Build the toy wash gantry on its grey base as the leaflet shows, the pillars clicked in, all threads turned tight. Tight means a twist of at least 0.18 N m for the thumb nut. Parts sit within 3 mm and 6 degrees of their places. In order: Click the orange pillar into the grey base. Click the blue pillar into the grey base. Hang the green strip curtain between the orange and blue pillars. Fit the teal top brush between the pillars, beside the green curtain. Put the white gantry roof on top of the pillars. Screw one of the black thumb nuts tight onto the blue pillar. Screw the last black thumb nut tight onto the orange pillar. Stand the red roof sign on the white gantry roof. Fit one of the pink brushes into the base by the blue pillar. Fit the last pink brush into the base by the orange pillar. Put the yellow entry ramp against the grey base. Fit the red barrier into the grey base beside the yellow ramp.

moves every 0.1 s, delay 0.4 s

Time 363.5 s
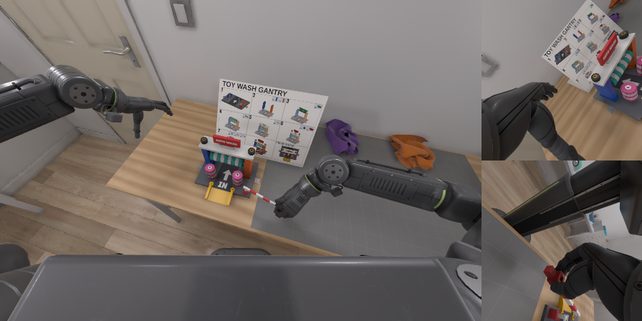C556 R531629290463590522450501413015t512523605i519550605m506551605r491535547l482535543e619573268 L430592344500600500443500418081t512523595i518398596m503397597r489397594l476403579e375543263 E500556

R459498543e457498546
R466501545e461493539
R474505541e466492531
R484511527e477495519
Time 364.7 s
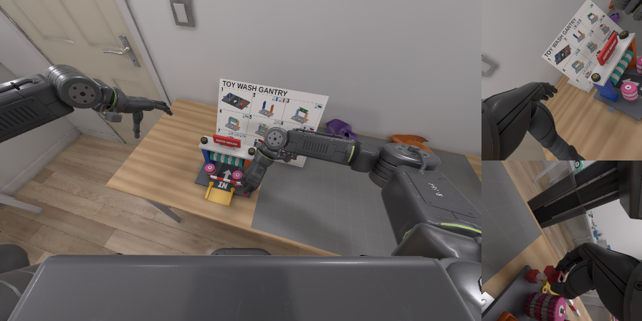C556 R505632311459591511473500404015t512523605i519550605m506551605r491535547l482535543e591578297 L430591344500600500443500418081t512523595i518398596m503397597r489397594l476403579e376543263 E500556

hold
R502499499
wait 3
R501500499 L501499499
R501501498i499491497m499489494r500501499
R501503497500500501500
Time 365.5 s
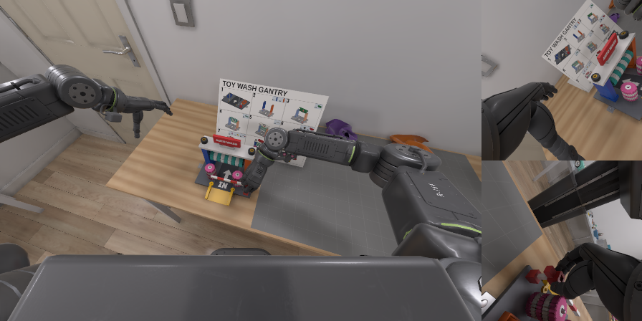C556 R505632311459591512473500404015t512523605i519550605m506551605r491535547l482535543e591578297 L430591344500600500443500418081t512523595i518398596m503397597r489397594l476403579e376543263 E500556

R501505497501501502500
R501506497
R501507498
R500506498
R500507499
R500507499
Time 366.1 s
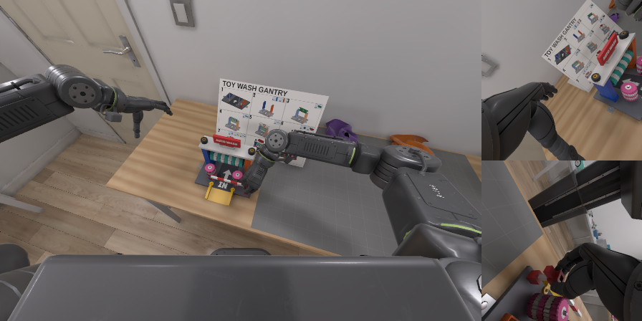C556 R505634311458590512473501404015t512523605i519550605m506551605r491536547l482535543e591579296 L430591344500600500443500418081t512523595i518398596m503397597r489397594l476403579e376543263 E500556

R501507499
R501506499
R501506499
R501507499
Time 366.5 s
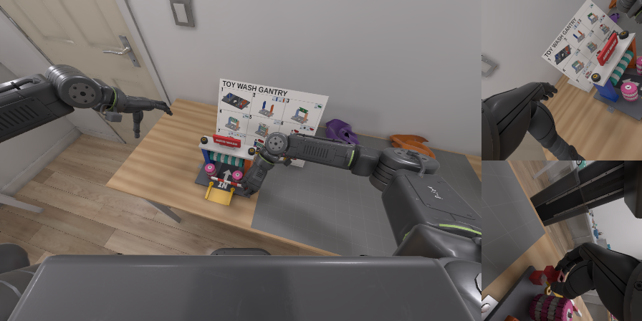C556 R505636311458590513472501404015t512523605i519550605m506551605r491536547l482535543e591580295 L430591344500600500443500418081t512523595i518398596m503397597r489397594l476403579e376543263 E500556

R501507499
R501507499
R501506499
R501505499
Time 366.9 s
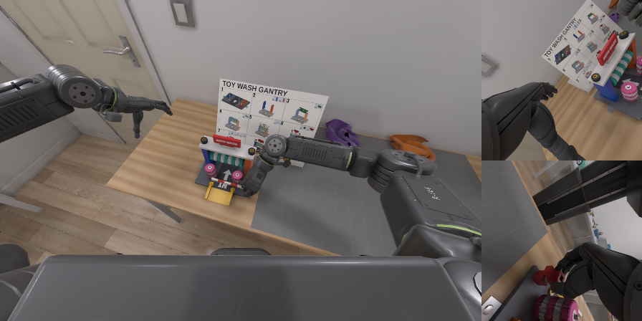C556 R505638311458590513472501404015t512523605i519550605m506551605r491536547l482535543e591581295 L430591344500600500443500418081t512523595i518398596m503397597r489397594l476403579e376543263 E500556

hold
hold
R501499499t503522493m499489495
hold
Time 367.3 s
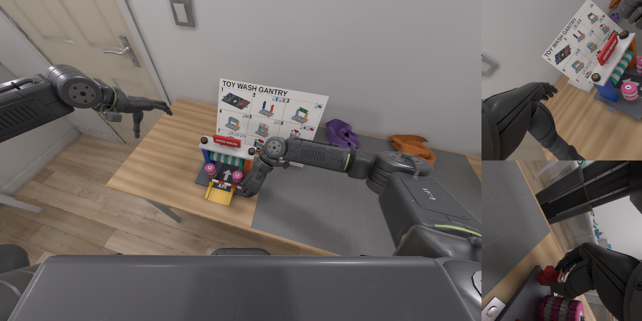C556 R505641311458590513472501404015t512523605i519550605m506551605r491536547l482535543e590582295 L430591344500600500443500418081t512523595i518398596m503397597r489397594l476403579e376543263 E500556

hold
R501500499
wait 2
Rt502513496i500494498m499493497
Rt500502500i500499500m500499500
Rt500499500i500501500m500501500
Rt500499500i499502500m500502500
Rt500499500i500502500m500502500
Rt500498500i500503500m500503500
Rt501494500i500508500m500508500r500499502l500499502
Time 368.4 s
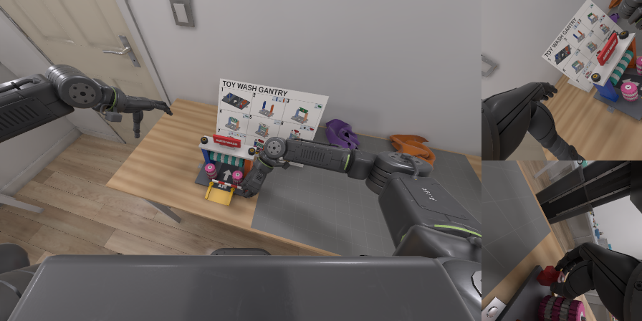C556 R505641311458590513472501404017t512521605i520551605m505551605r491536547l482535543e590583295 L430591344500600500443500418081t512523595i518398596m503397597r489397594l476403579e376543263 E500556

Rt501493500i500510500m500510500r500499503l500499503
Rt501495500r500498506l501498505
Rr500500504l500499503
Rr500500502
Rt500501500r500500502l500500501
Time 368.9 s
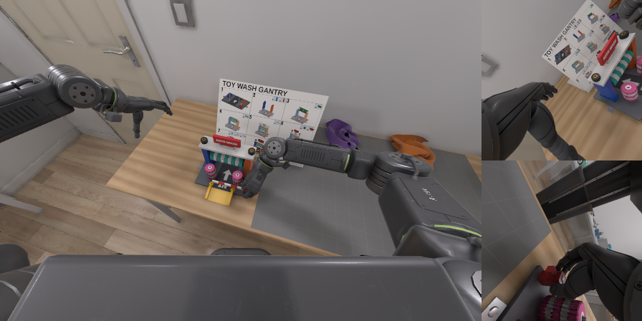C556 R505641311458590513472501404023t512519605i520555605m505555605r491536547l482535543e590583295 L430591344500600500443500418081t512523595i518398596m503397597r489397594l476403579e376543263 E500556

Rl500500501
hold
Rr500500502l500500501
Rl501500501
R502496498
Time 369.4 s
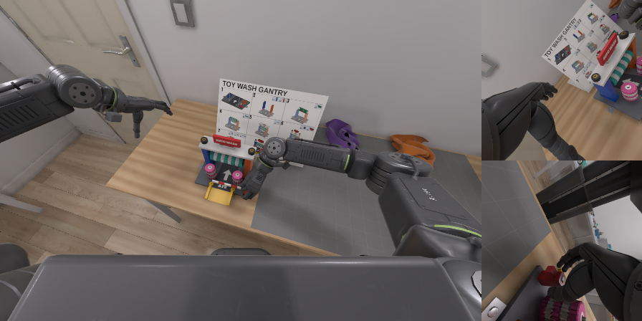C556 R505641311458590513472501404036t513515605i520563605m505563605r491534553l481534547e590583295 L430591344500600500443500418081t512523595i518398596m503397597r489397594l476403579e376543263 E500556

R505490497l501500501
R510480494
R517468489
R523457481l500499501
R528449471r500499500
R530446465e537471479
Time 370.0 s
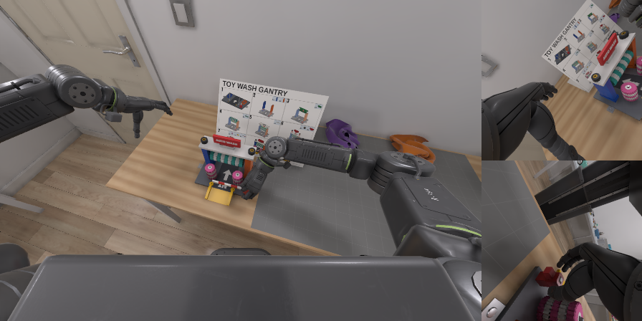C556 R506638310458590513472501404035t513515605i520563605m505563605r491534555l482533549e592581294 L430591344500600500443500418081t512523595i518398596m503397597r489397594l476403579e376543263 E500556

R529447464e534471478
R525454469e529474479
R519465476
R513476483
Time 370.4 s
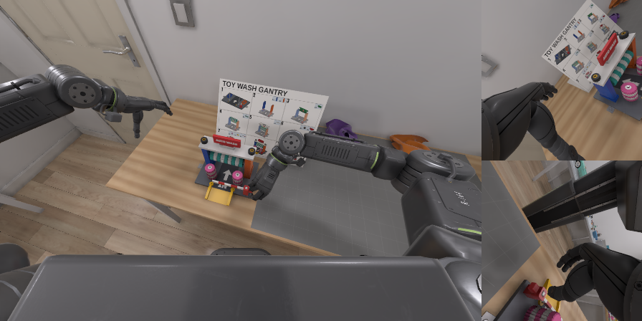C556 R514625304458590514472501404035t513515605i520563605m505563605r492534555l482533550e600576291 L430591344500600500443500418081t512523595i518398596m503397597r489397594l476403579e376543263 E500556

R507487491
hold
R501499498
hold
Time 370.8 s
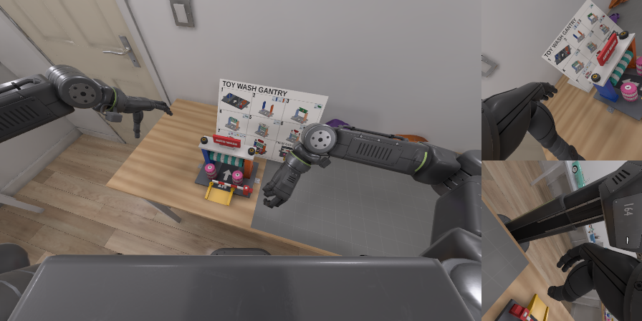C556 R522609294458590514472501404035t513515605i520563605m505563605r492533555l482532550e612566283 L430591344500600500443500418081t512523595i518398596m503397597r489397594l476403579e376543263 E500556

hold
hold
hold
hold
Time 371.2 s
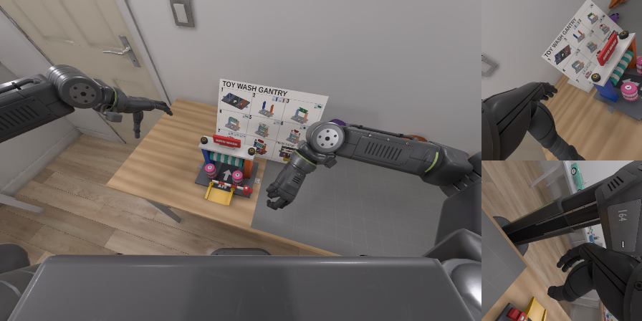C556 R523608293458590513472501404035t513515605i520563605m505563605r492533555l482532550e613565282 L430591344500600500443500418081t512523595i518398596m503397597r489397594l476403579e376543263 E500556

hold
hold
hold
hold
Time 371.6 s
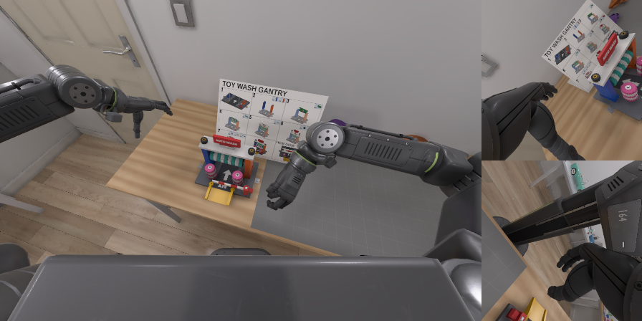C556 R523608293458590513472501404035t513515605i520563605m505563605r492533555l482532550e613565282 L430591344500600500443500418081t512523595i518398596m503397597r489397594l476403579e376543263 E500556

hold
hold
hold
hold
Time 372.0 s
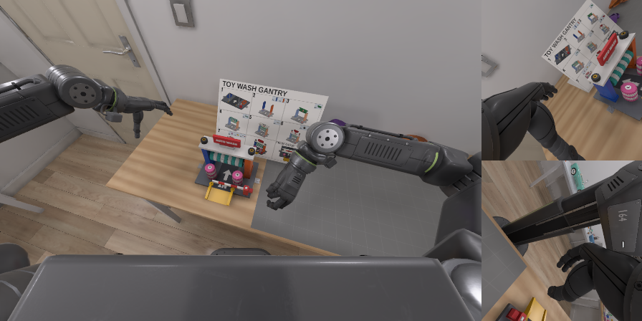C556 R523608293458590513472501404035t513515605i520563605m505563605r492533555l482532550e613565282 L430591344500600500443500418081t512523595i518398596m503397597r489397594l476403579e376543263 E500556

done
